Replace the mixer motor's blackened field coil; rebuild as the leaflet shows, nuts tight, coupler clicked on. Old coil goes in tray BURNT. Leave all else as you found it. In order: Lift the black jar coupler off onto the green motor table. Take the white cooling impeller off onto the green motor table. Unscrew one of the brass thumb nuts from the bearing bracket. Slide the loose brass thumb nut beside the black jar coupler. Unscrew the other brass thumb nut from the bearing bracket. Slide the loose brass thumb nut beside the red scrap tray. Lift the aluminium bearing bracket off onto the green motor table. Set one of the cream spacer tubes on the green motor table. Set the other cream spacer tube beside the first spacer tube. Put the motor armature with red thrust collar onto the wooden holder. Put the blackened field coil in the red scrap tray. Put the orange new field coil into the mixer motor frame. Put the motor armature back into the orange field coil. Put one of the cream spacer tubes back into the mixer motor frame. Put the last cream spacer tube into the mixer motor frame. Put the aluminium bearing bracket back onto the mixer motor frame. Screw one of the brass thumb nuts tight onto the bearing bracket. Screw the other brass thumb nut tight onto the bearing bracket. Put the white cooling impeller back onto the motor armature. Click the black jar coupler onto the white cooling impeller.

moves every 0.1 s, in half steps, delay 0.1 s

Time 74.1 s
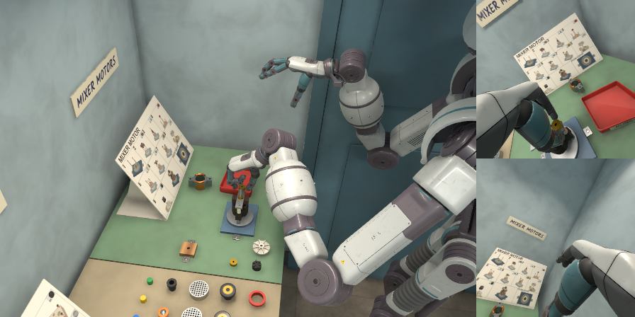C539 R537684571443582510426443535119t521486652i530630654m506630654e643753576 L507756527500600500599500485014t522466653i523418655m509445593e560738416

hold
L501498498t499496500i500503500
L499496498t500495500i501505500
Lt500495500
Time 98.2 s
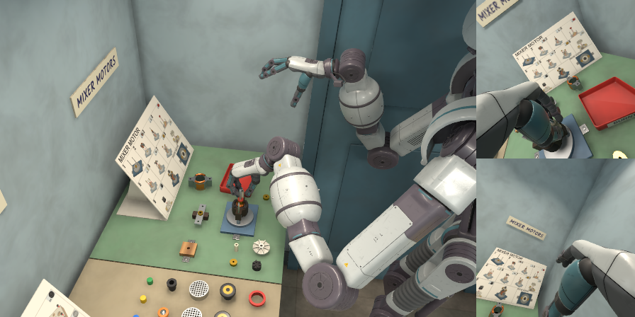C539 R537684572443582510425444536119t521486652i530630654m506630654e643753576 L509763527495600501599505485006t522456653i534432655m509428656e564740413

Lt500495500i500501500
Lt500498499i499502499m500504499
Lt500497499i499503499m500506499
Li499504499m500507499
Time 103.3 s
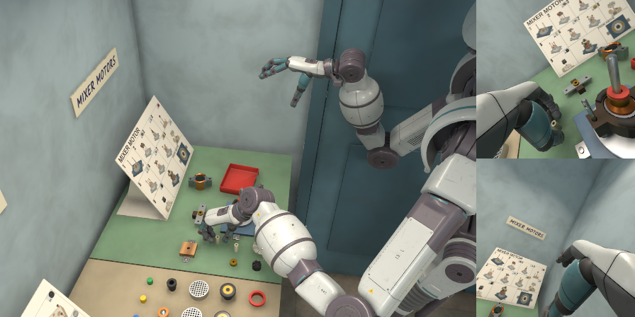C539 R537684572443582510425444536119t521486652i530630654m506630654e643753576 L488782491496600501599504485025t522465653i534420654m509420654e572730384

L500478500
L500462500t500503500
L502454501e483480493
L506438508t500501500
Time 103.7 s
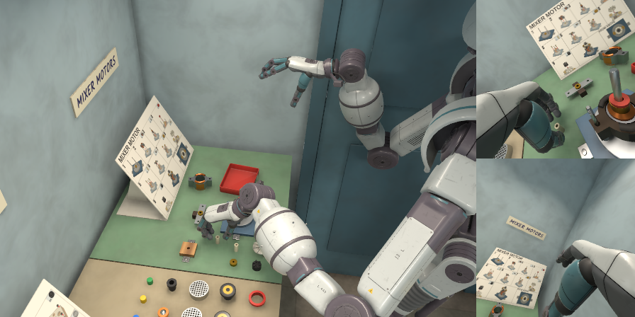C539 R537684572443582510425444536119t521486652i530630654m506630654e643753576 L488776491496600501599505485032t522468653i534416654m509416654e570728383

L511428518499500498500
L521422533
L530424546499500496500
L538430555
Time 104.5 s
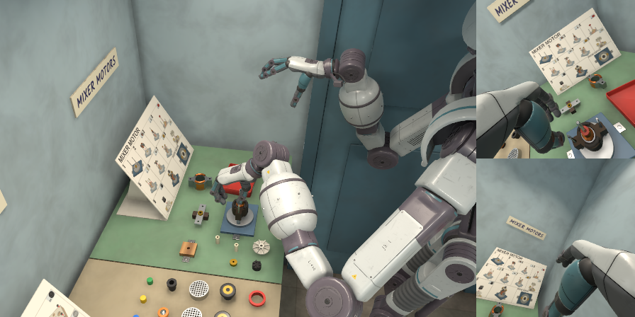C539 R537684572443582510425444536119t521486652i530630654m506630654e643753576 L501749509499600501599501485032t522468653i534416654m509416654e560730399

L542476562
L528516539499500498500
L510552515
L500572500
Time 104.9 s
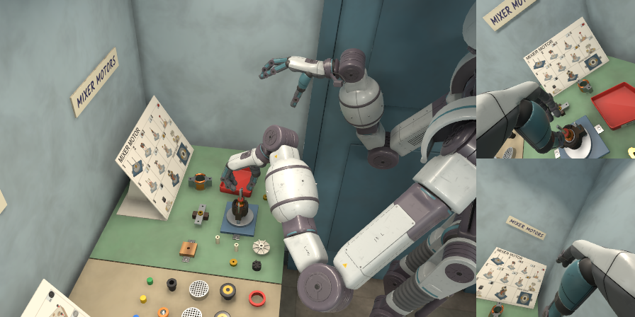C539 R537684572443582510425444536119t521486652i530630654m506630654e643753576 L507750518500600500599500485032t522468653i534416654m509416654e560733407

L499570498
L499554498
L500540500e510506488
L500520500
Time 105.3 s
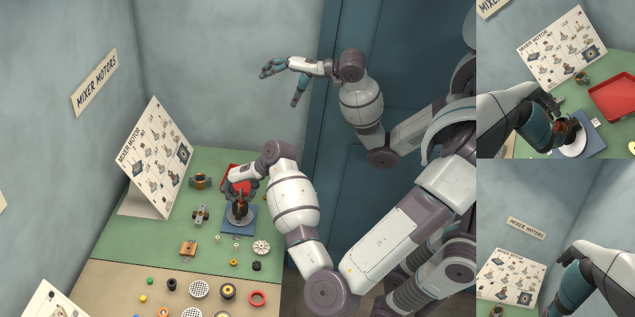C539 R537684571443582510425444536119t521486652i530630654m506630654e643753576 L507762518500600500599500485032t522468653i534416654m509416654e563736405

L500508500
hold
hold
Lt500498500m500501500
L500502500t500495500i500504500m500505500
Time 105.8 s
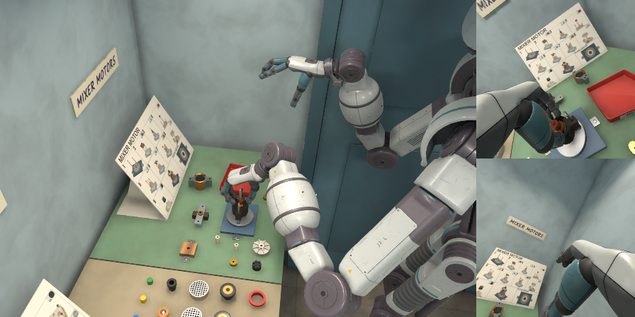C539 R537684571443582510425444536119t521486652i530630654m506630654e643753576 L507763518500600500599500485032t522468653i534416654m509416654e563736405

Lt500495500
Lt500495500m500505500
Lt500496500i500504500m500505500
Lt500496500m500505500
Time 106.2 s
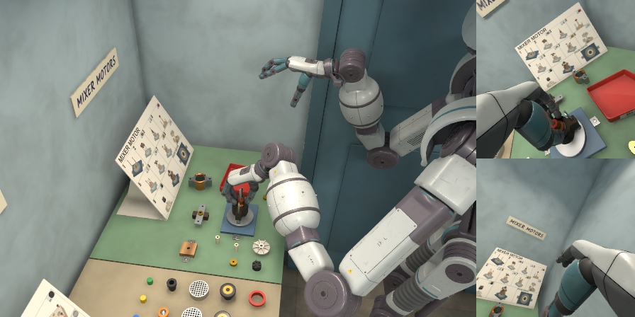C539 R537684572443582510425444536119t521486652i530630654m506630654e643753576 L507763518500600500599500485022t522463653i534420654m509421654e563736405

Lt500496500i500504500m500505500
Lt499496500i500504500m500502500
Lt499501500i500504500m500499500
Li500504501
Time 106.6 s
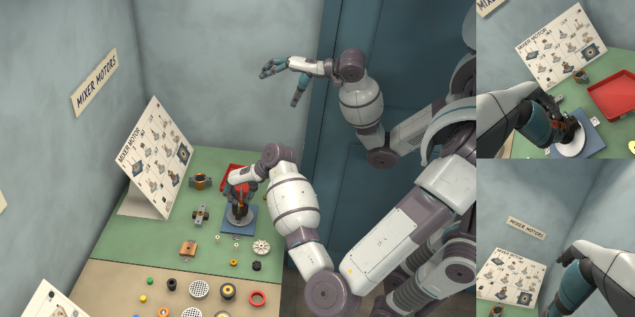C539 R537684572443582510425444536119t521486652i530630654m506630654e643753576 L507763518500600500599500485015t522460654i534425654m509425655e563736405

Li500504500
Li500505500
Li500507500
Lt500496499i499502499m500502499
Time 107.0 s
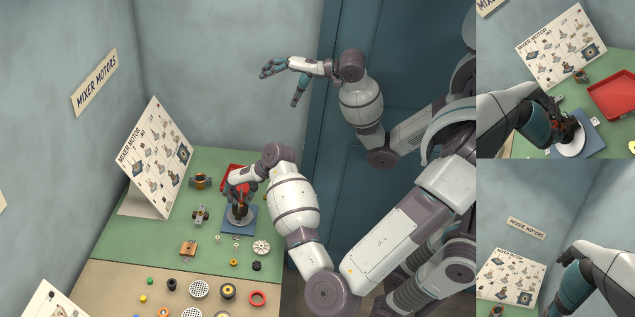C539 R537684572443582510425444536119t521486652i530630654m506630654e643753576 L507763518500600500599500485015t521462654i534429655m509424655e563736405

Lt501492498i499502498m499503499
hold
L501500498t501493499i499503499m500504499
Lt501493498i499504499
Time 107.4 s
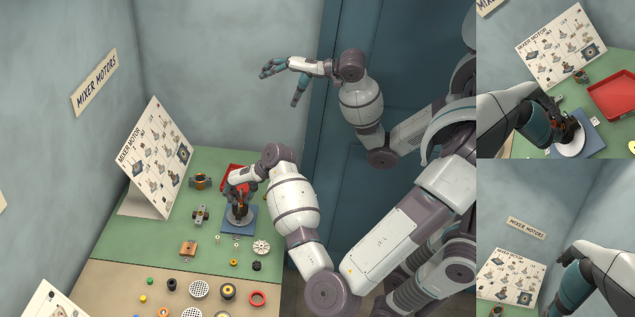C539 R537684572443582510425444536119t521486652i530630654m506630654e643753576 L507763518500600500599500485012t521459653i534430654m509424654e564736405

Lt501492498m500505498
L500498500
L500492500t500493498
L500486500
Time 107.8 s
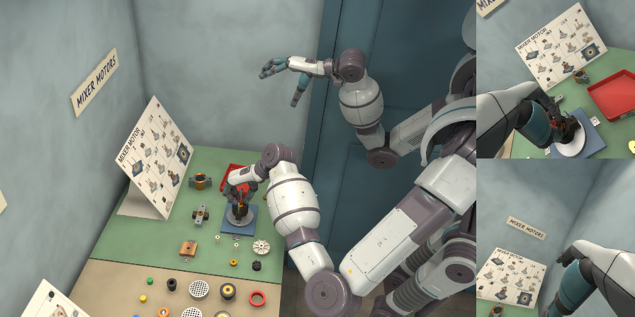C539 R537684572443582510425444536119t521486652i530630654m506630654e643753576 L507763518500600500599500485011t521459653i534430654m509424654e563736405

L500476500t500492498
L502468501t500491497i499505498m500506497
L502458501t501489497
L500454500
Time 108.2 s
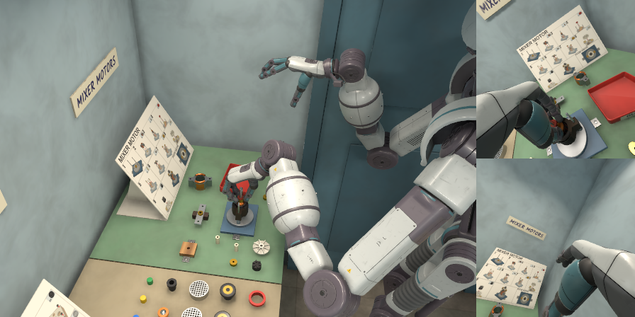C539 R537684572443582510426444535119t521486652i530630654m506630654e643753576 L507758518500600500599500485011t521459653i534431654m509425654e562735405

L500454500t501488497m499507498
L497454497
L493454494
L483456487
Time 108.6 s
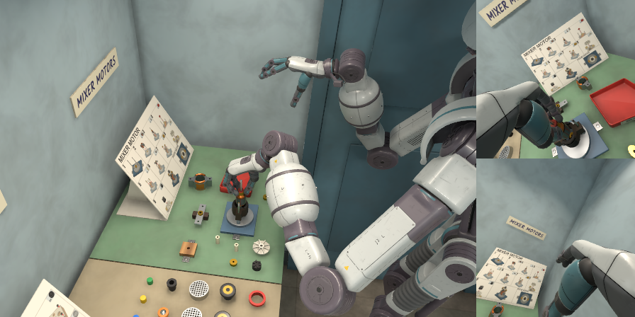C539 R537684572443582510425444536119t521486652i530630654m506630654e643753576 L507749517500600500599500485010t521458653i534431654m509425655e559733407

L473464478e484474485
L460472465
L449482454
L439500445
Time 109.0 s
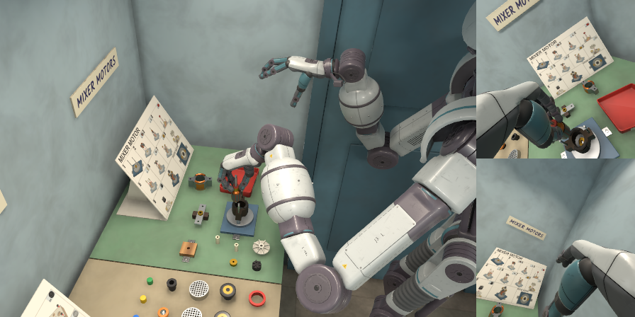C539 R537684572443581510426443535119t521486652i530630654m506630654e643752576 L500742512500600500599500485010t521458653i534431654m509425655e557728402

L430510440
L427518437
L427526437
L429532437e509478457
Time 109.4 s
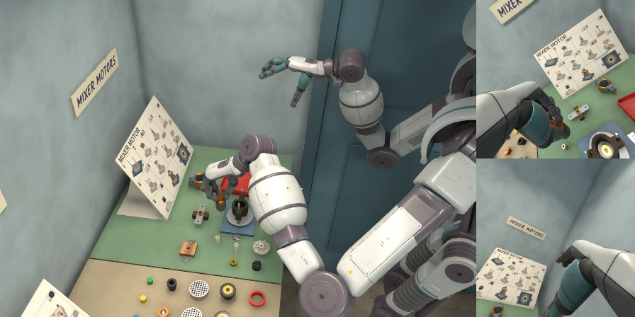C539 R537684572443582510425444536119t521486652i530630654m506630654e643753576 L486745500501600500599499485010t521458653i534431654m509425655e558724393

L432538440e507480460
L435540444
L440544447t500489497m500508496
L450540456
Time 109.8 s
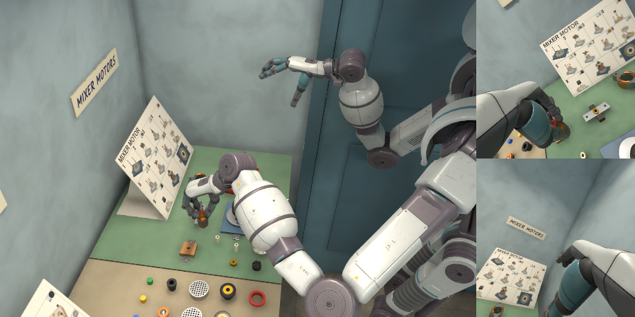C539 R537684572443582510425444536119t521486652i530630654m506630654e643753576 L472754488501600500599499485010t521458653i534431654m509425655e559721387

L462540466
L474534476
L484526485
L492516493
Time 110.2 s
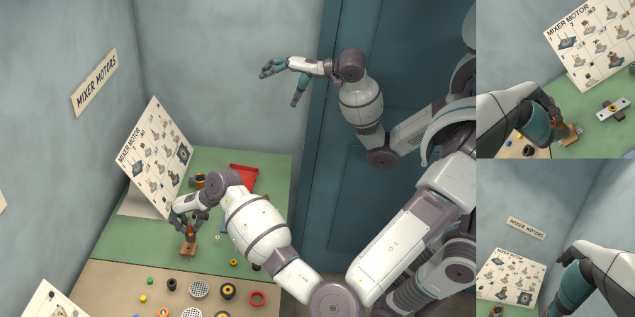C539 R537684572443582510425444536119t521486652i530630654m506630654e643753576 L465762482501600500599499485010t521458653i534431654m509425654e561721386

L497510497
L500504500
hold
hold
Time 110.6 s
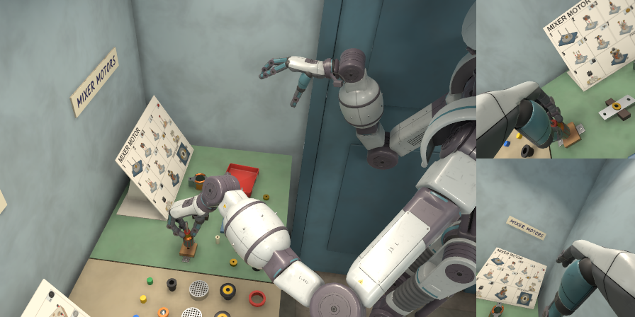C539 R537684572443582510425444536119t521486652i530630654m506630654e643753576 L464764481500600500599500485010t521458653i534431654m509425654e561721386

hold
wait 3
Lt499489496i499503499
hold
hold
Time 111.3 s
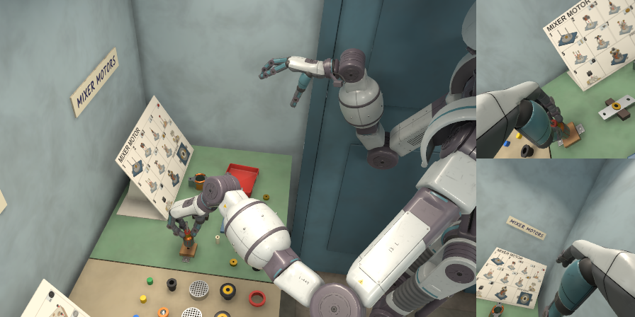C539 R537684572443582510425444536119t521486652i530630654m506630654e643753576 L464764481500600500599500485010t520458653i534431654m509425654e561721386

L499498502498502499500
L498498506496502501500
L498500508
L498500506498500501500
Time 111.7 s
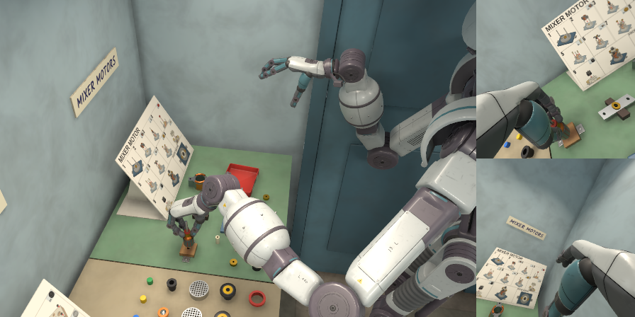C539 R537684572443582510425444536119t521486652i530630654m506630654e643753576 L464764482500600498599500484010t520458653i534431654m509425654e560722387

L499504502
L500506500
L500508500
L500508500
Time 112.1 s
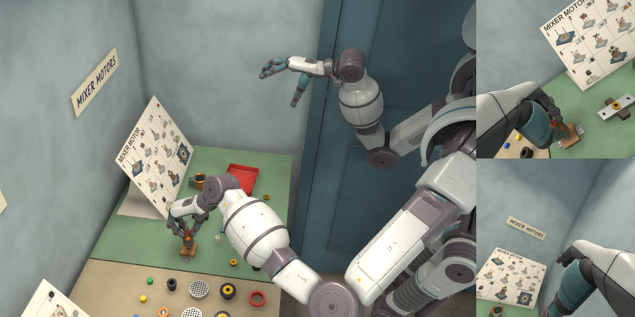C539 R537684572443582510425444536119t521486652i530630654m506630654e643753576 L463765482500600498599500484010t520458653i534431654m509425654e560722387

L500506500
L502510501
L500494500
hold
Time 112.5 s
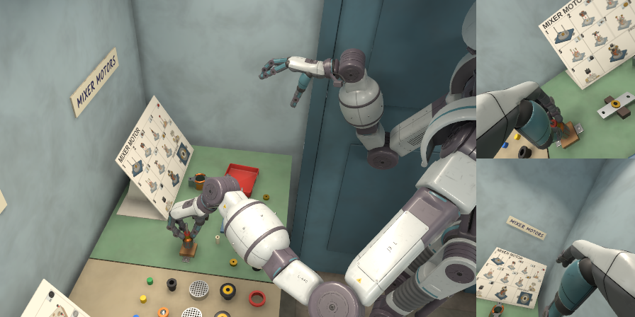C539 R537684572443582510425444536119t521486652i530630654m506630654e643753576 L464767482500600498599500484010t520458652i534431654m509425654e561723388

hold
Lt501489497m499509495
hold
hold
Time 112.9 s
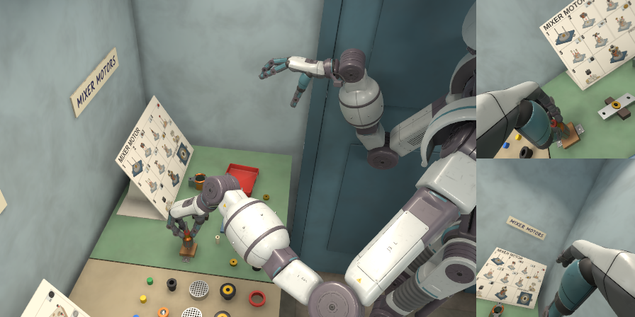C539 R537684572443582510425444536119t521486652i530630654m506630654e643753576 L463766482500600498599500484010t520459653i534431654m508425654e561722387

L502490501
L502484501
L500484500
hold
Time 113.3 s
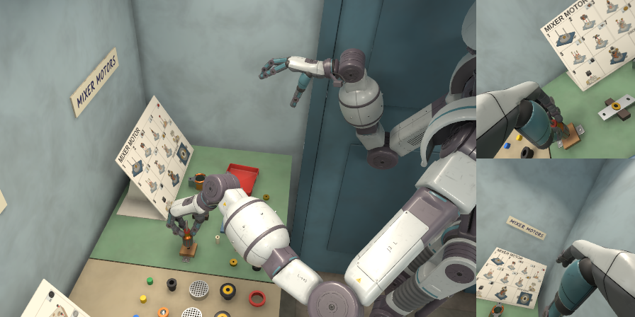C539 R537684572443582510426444536119t521486652i530630654m506630654e643753576 L463763482500600498599500484010t521459653i534431654m508425654e560722387

hold
hold
hold
L502498501
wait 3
L500498500502500499500
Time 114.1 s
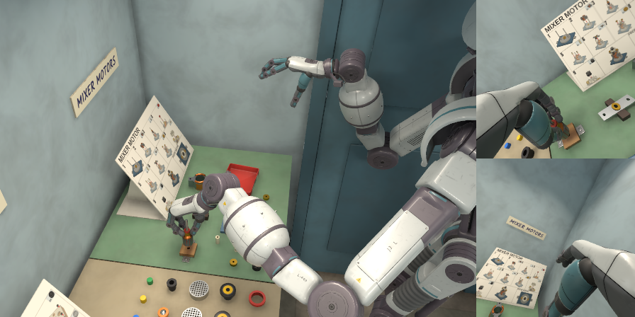C539 R537684572443582510425444536119t521486652i530630654m506630654e643753576 L464764482500600498599500484010t521459653i534431654m508425654e560722387

L501500498507500498500
L501502498509500498500
L501506498
L500508500
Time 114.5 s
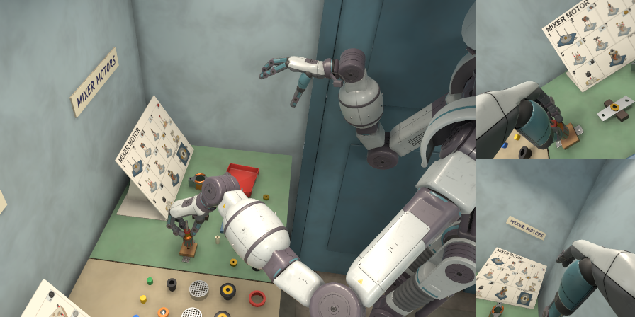C539 R537684571443582510425444536119t521486652i530630654m506630654e643753576 L464764482501600502599500484010t521459653i534431654m508425654e561722386

L500510500
L500508500
L500508500t499488497i499502500m500508497
L502508501
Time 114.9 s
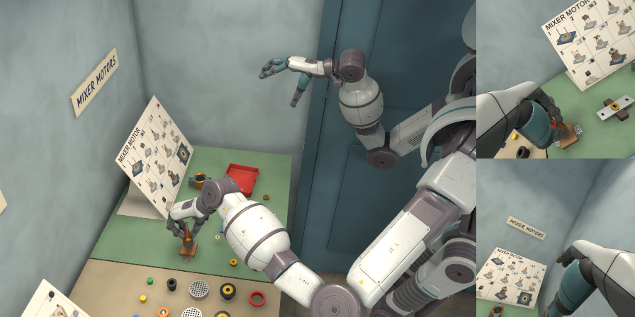C539 R537684572443582510425444536119t521486652i530630654m506630654e643753576 L464767482501600502599499484010t520459653i533431654m508425654e562723386

L502508501
L500504500
L500502500
hold
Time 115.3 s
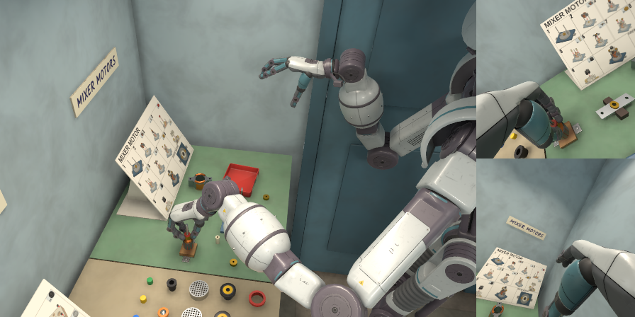C539 R537684572443582510425444536119t521486652i530630654m506630654e643753576 L464768482501600502599500484010t520458653i533431655m509425654e562723387

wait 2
Lt500494498i500501499m500505498
Lt500501500i500501500m500501500
L500496500i500499500m500499500
hold
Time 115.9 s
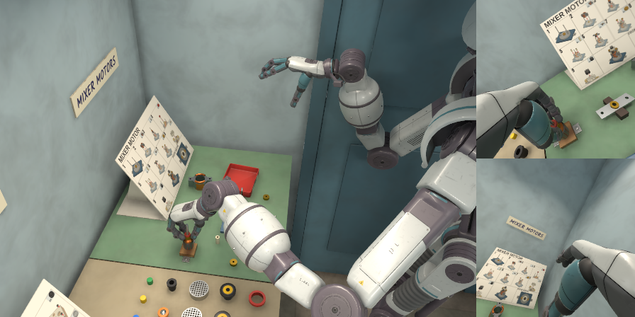C539 R537684572443582510425444536119t521486652i530630654m506630654e643753576 L464768482501600502599500484013t520460653i533431655m509424655e562723387

Lt500500499i500498500m500499500
Lt500501500i500498500m500499500
Lt500505500i500494500m500495500
L500498500t501508500i500488500m500490499
L500482500t501510500i500486500m500489500
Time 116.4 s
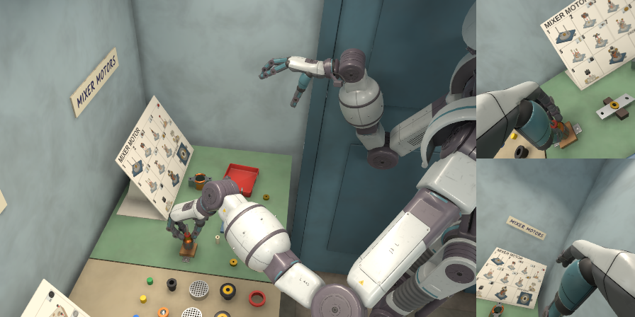C539 R537684572443582510425444536119t521486652i530630654m506630654e643753576 L464768482501600502599500484020t520463653i533426655m509420654e562723387

L500464500t501511500i500486500m500489500
L500446500t501511500i500488500m500490500
L502440501t501511500i500489500m500490500
L502434501t500511500i500489500m500489500
